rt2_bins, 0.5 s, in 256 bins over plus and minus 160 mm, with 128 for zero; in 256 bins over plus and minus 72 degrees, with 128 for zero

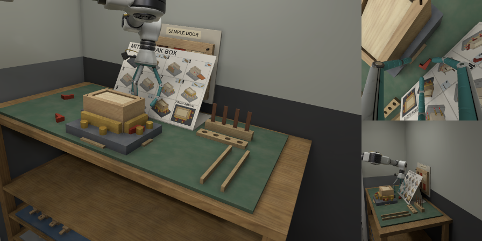R 379 -607 85, -18 10 -98, 85 -48 -21, 67, tips 0 -39 199, 34 20 200, -35 20 199. Base. Camera -662 -537 456, 90 -20 -39, -19 -98 8

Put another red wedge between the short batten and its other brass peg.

0 128 128 128 128 128 128 179 128 143 129 128 128 128 128 128 128 128 128 128
